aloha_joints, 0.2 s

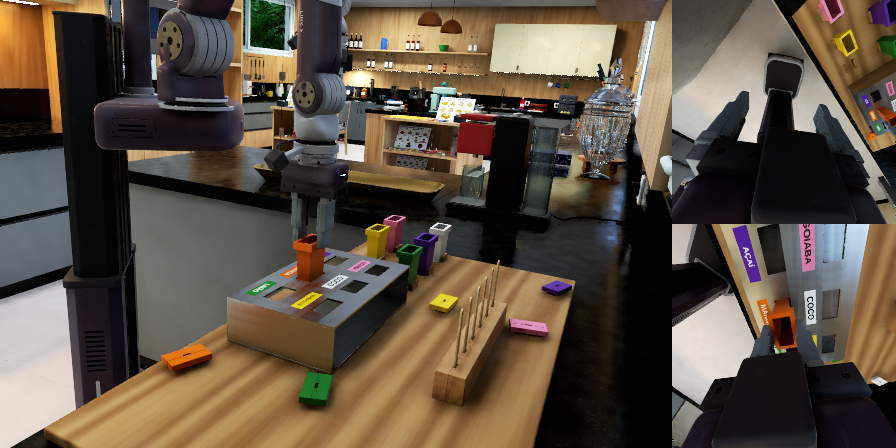R joints 47 24 33 119 1 4 -98, 243 -383 152, -1 1 -100, 77 -64 -1, 33. L joints -27 13 5 120 0 42 28, 348 39 337, 0 0 -100, 0 -100 0, 94. Torso joints 941. Base. Camera 93 -1193 404, 22 94 -27, 98 -21 6
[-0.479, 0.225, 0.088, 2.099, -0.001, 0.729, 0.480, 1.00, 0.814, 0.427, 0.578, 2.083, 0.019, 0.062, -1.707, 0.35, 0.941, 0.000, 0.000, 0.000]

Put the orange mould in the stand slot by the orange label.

[-0.479, 0.225, 0.088, 2.099, -0.002, 0.729, 0.480, 1.00, 0.814, 0.511, 0.626, 2.022, 0.002, -0.014, -1.690, 0.23, 0.941, 0.000, 0.000, 0.000]
